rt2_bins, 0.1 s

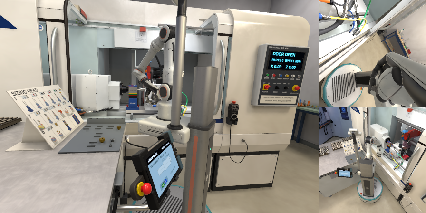R 284 -138 1031, -15 32 -93, -78 -62 -9, 0, tips 24 56 154, 28 74 157, 9 62 97, -14 59 86, -30 57 78. Base. Camera -393 911 1273, 49 -85 -20, -86 -51 4

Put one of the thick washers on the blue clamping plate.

0 115 117 121 131 130 114 255 128 128 128 128 128 128 128 128 128 128 128 128 128 128 128 128 128 128
